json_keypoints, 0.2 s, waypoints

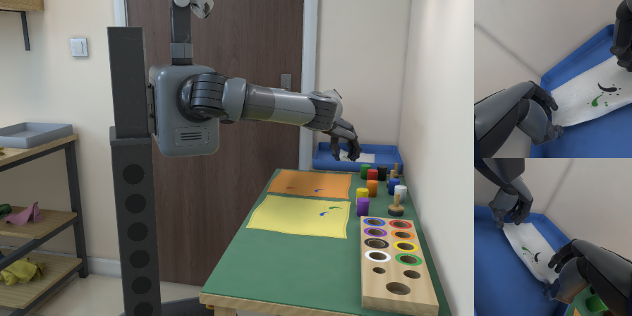R 650 87 803, 13 7 -99, 99 -11 13, 32, tips 17 23 124, 26 71 125, 6 71 124, -15 71 121. L 737 241 802, 13 5 -99, -96 27 -11, 31, tips 17 -23 124, 26 -71 125, 6 -71 125, -15 -71 121. Base. Camera -150 -1302 1220, 26 93 -26, 96 -27 -1
{"right": {"points": [633.8, 78.7, 921.3, 624.2, 89.7, 799.4, 675.5, 84.0, 806.0], "thumb": [16.8, 22.8, 123.6], "index": [25.7, 71.1, 124.6], "middle": [5.6, 71.5, 124.4], "ring": [-14.8, 71.4, 121.1]}, "left": {"points": [721.1, 235.1, 920.4, 712.6, 248.2, 798.7, 761.4, 234.6, 804.5], "thumb": [16.7, -23.2, 123.7], "index": [25.7, -70.6, 125.0], "middle": [5.6, -70.8, 124.8], "ring": [-14.7, -70.8, 121.0]}, "base": [0.0, 0.0, 0.000]}

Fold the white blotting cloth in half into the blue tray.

{"right": {"points": [634.5, 79.0, 921.3, 621.8, 90.9, 799.5, 675.5, 84.9, 805.4], "thumb": [16.9, 21.3, 123.5], "index": [25.4, 72.1, 124.6], "middle": [5.6, 72.6, 124.4], "ring": [-14.4, 72.5, 121.1]}, "left": {"points": [720.3, 235.5, 921.2, 708.8, 249.6, 799.5, 761.0, 235.0, 805.1], "thumb": [16.7, -21.6, 123.7], "index": [26.2, -71.8, 125.0], "middle": [5.6, -72.8, 124.8], "ring": [-15.3, -72.0, 121.0]}}
